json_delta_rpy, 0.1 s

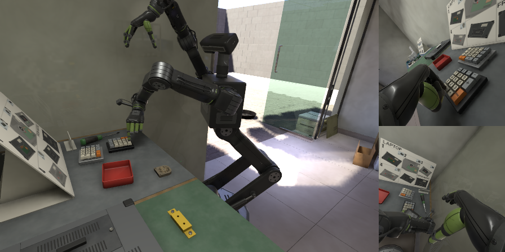R 424 112 450, 0 0 -100, 100 0 0, 96, tips 15 -12 123, 21 106 124, 4 106 125, -13 107 122, -28 104 102. L 484 192 44, 11 36 -93, -3 -93 -36, 0, tips 21 -44 80, 17 -50 125, 6 -44 74, -10 -40 66, -23 -39 60. Base. Camera 331 1082 456, -13 -92 -37, -99 12 4

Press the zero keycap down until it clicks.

{}
